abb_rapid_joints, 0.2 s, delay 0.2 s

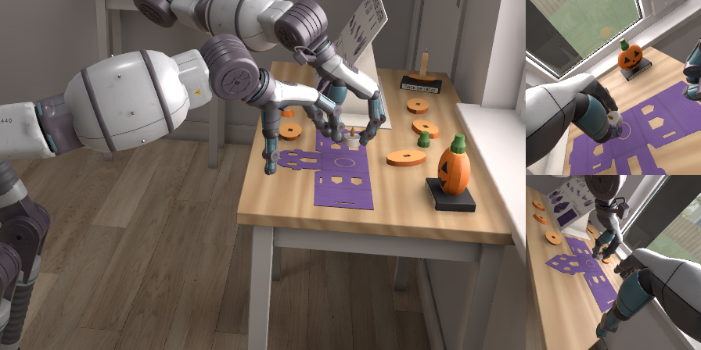R joints 31 29 -18 100 50 -56 -23, 719 -167 111, 24 14 -96, 72 64 28, 119, tips 21 -14 152, 30 130 154, 6 130 154. L joints 57 17 -52 79 14 -69 49, 823 19 70, 3 -1 -100, -100 -3 -3, 29, tips 22 -32 153, 30 -82 155, 6 -82 154. Torso joints 538. Base. Camera 731 -1395 635, -6 90 -43, 100 9 5
T_ROB_R: MoveAbsJ [31.0,28.7,-18.3,100.2,49.7,-55.7,-23.4], vmax, fine, tool0;
T_ROB_R: g_MoveTo 119.0;
T_ROB_R: Set_thumb [21.3,-13.6,151.9];
T_ROB_R: Set_index [29.9,129.6,153.6];
T_ROB_R: Set_middle [5.8,130.3,154.5];
T_ROB_L: MoveAbsJ [56.8,17.1,-52.5,78.9,14.3,-69.2,49.5], vmax, fine, tool0;
T_ROB_L: g_MoveTo 29.3;
T_ROB_L: Set_thumb [21.8,-32.4,152.8];
T_ROB_L: Set_index [29.9,-82.2,154.6];
T_ROB_L: Set_middle [5.7,-82.0,154.1];
Set_torso [538.4];
Set_base [0.0,0.0,0.0];

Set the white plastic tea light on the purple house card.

T_ROB_R: MoveAbsJ [31.0,28.7,-18.4,100.3,49.5,-55.8,-23.2], vmax, fine, tool0;
T_ROB_R: Set_thumb [21.2,-13.5,151.9];
T_ROB_R: Set_index [30.0,129.5,153.6];
T_ROB_R: Set_middle [5.7,130.2,154.5];
T_ROB_L: MoveAbsJ [54.9,17.3,-52.6,77.5,14.0,-66.3,48.9], vmax, fine, tool0;
T_ROB_L: g_MoveTo 14.6;
T_ROB_L: Set_thumb [21.8,-38.2,151.7];
T_ROB_L: Set_index [29.6,-76.5,153.5];
T_ROB_L: Set_middle [5.8,-80.0,153.6];
Set_base [0.1,0.0,0.0];
